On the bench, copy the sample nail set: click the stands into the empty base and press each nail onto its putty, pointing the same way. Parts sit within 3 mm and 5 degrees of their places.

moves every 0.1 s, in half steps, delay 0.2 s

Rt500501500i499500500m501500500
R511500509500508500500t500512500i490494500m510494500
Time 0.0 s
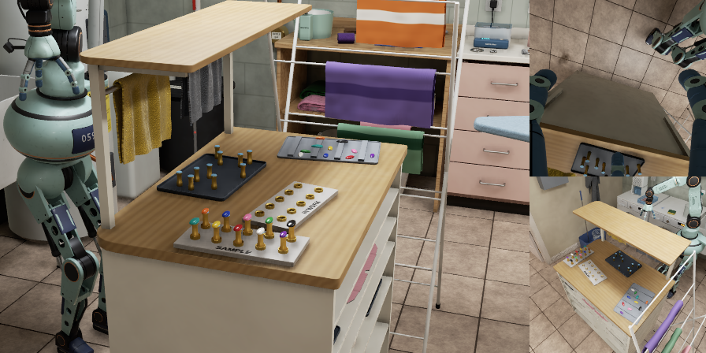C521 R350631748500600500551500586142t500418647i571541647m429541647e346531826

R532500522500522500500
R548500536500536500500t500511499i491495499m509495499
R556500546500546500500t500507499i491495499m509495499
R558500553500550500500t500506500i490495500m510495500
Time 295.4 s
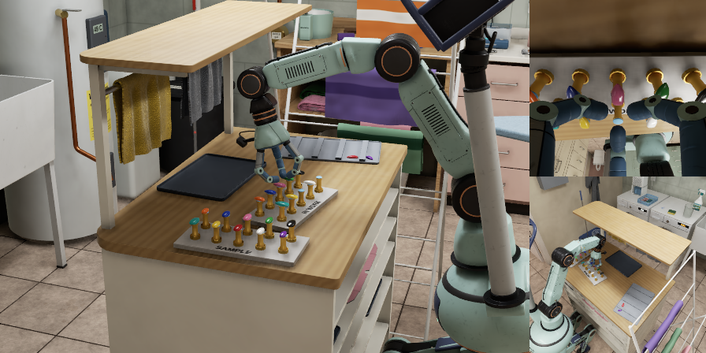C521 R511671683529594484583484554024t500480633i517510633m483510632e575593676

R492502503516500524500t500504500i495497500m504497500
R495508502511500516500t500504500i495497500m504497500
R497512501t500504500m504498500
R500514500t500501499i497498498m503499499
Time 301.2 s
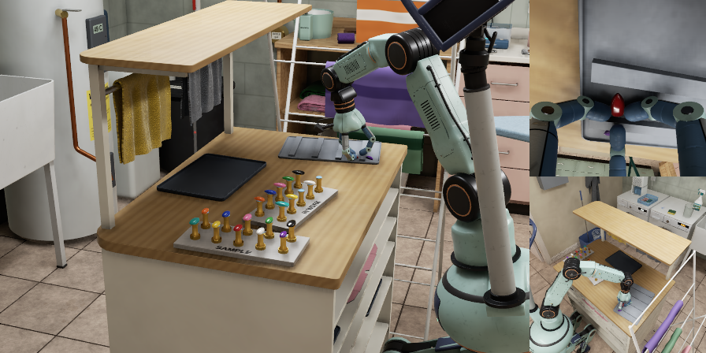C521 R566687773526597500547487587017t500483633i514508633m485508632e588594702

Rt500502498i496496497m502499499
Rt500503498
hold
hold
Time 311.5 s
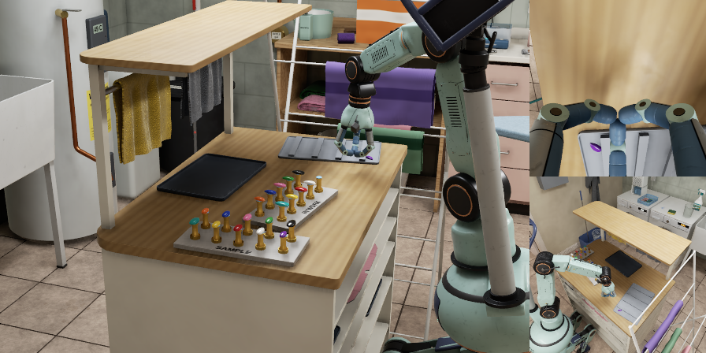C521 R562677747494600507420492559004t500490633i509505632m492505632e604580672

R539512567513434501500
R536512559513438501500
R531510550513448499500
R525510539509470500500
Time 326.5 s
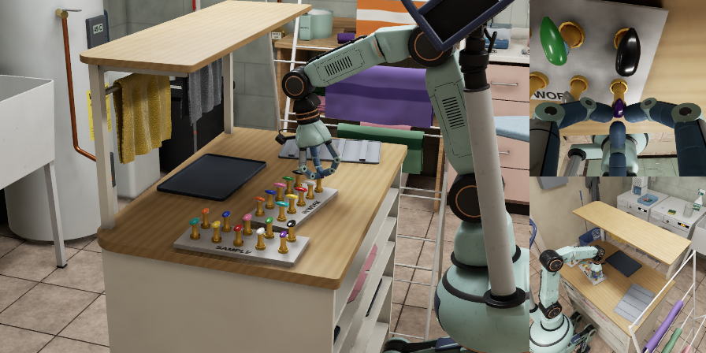C521 R536675699524596490577487562012t500486633i512509633m489506631e595583675

Rt500502499i498496499
Rt500501500i499499500
Rt500499500i501501500m499501500
Rt500496500i503502500m497502500
Rm497502500
hold
R500500500i503501501
R500494500
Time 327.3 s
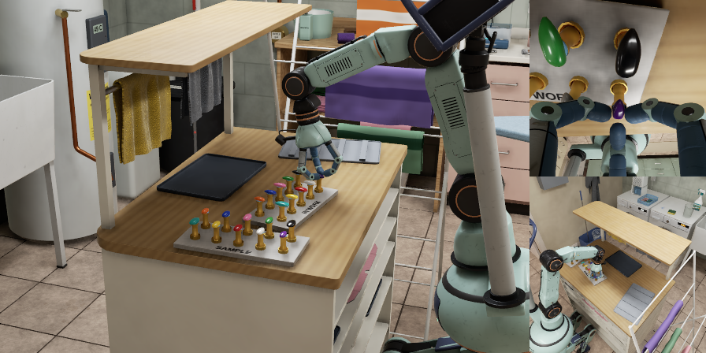C521 R536676699524596490577487562015t500484632i513510632m487507631e595583675

R500486500i504501502
R500480500i501500501m499500500
R500478500i500499500m499501501
R500486500
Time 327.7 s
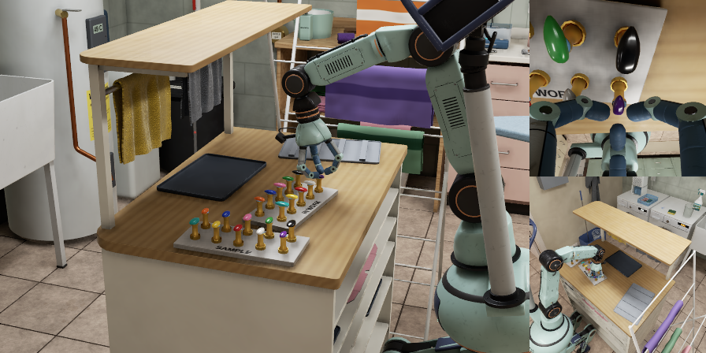C521 R536674699524596490577487562019t500482633i516511633m486508631e595583675

Rm499501501
R499500502
hold
R500500500501500503500t500505500i496497500m504498500
R497502501503500508500
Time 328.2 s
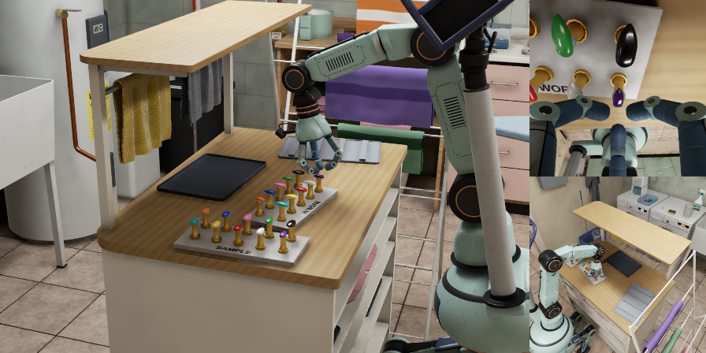C521 R536671699524596490577487562020t500482633i516510633m485509632e596583674

R496502505505500513500t500505500i496497500m504497500
R496502505506500516500t500504500i495497500m504497500
R494504504506500516500t500501499i497498498m502498499
R497508503504500511500t500502500i498499500m502499500
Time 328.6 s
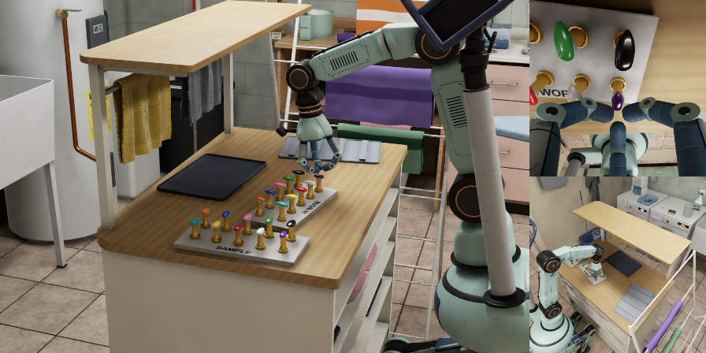C521 R535672700517598493578491562010t500487633i512507633m489507632e599582673

R499512502t500502499i497498498m503499499
R500512500t500499500i500500501m500500501
R501510498t500501499i497498498m503499498
R501510498t500500501i501500501m499500501
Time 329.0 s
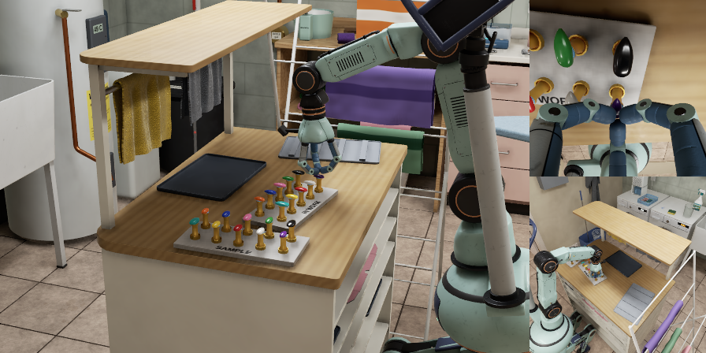C521 R534674701511599495579494562004t500489632i509505632m492505632e602581672

R500510500
R500508500
R500510500
Rt500500502i502501502
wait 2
R502504501t500494503i508503503m493503502
R502496501t500492503i509504503m492504502
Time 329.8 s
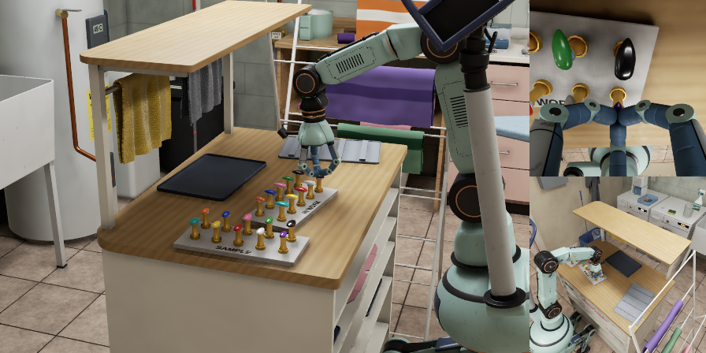C521 R534675700511599495579494562003t500490631i508505631m492505632e601581672

R500486500t500492502i509504502m492504501
R498474499i503502500m498501500
R494460493501500503500t500500499i499499499m501500499
R490452489t500502499i497499499
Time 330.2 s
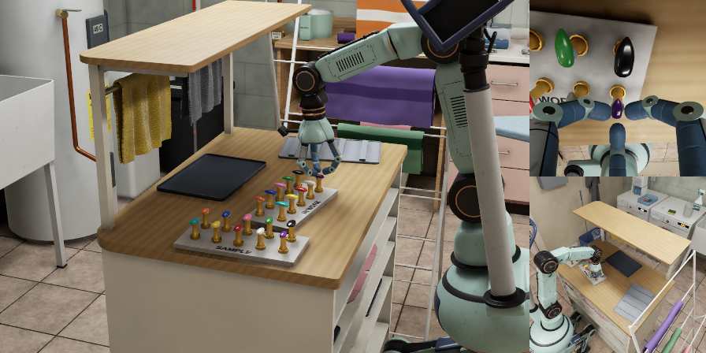C521 R534673700511599495579494562019t500483634i516509634m485508633e602581672

R492466492
Rm501499500
hold
hold
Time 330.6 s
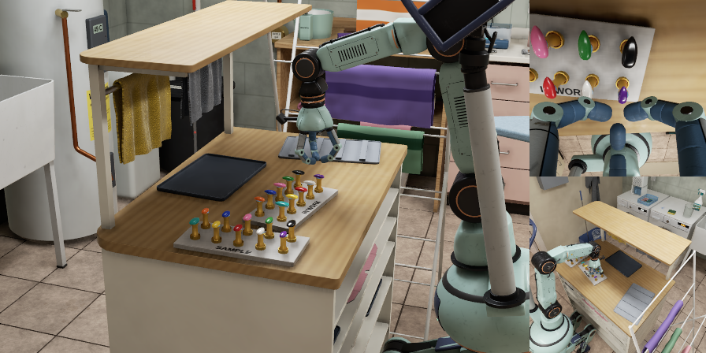C521 R533665699510599495579495561016t500484633i514508633m486508633e604580671

R484468482503500503500t500494500i505503500m495503500
R468436462504500506500t500483501i515509501m485509501
R462424453503500508500t500480507i522513512m478513512
R461430455501500507500t500468513i530517513m470517513
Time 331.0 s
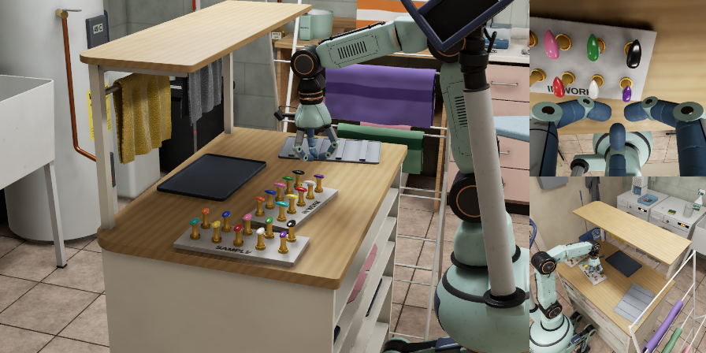C521 R530660696508600497579495561020t500482633i515509633m485509633e605580671

R462436457502500505500t500465512i535520511m465520511
R467444462502500505500t500461507i536521504m464521504
R470450468502500505500t500470502i523513501m477514501
R475460472500500504500t500480499i514508499m486509499
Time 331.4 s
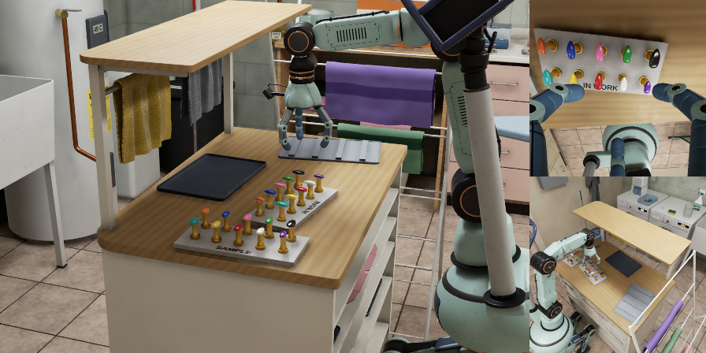C521 R522645686504600499579498561100t500444647i551529647m449529647e605580670

R481470479500500504500t500491498i505503499m495503499
R487478486t500497499
R494488493
R498496499
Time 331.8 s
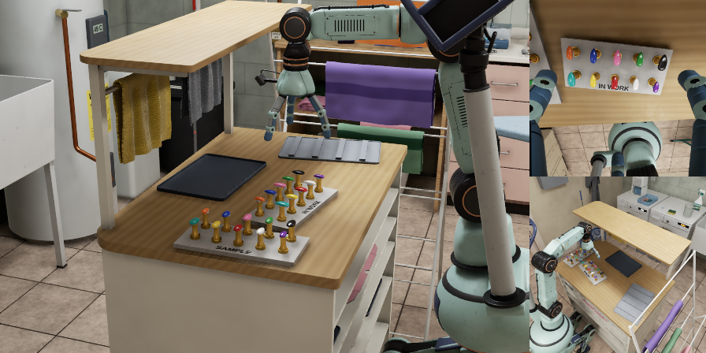C521 R517637681500600500579500561142t500418647i570541647m430541647e603580671

hold
hold
Rt500513500i490494500m510494500
hold
Rt500511500i490494500m510494500
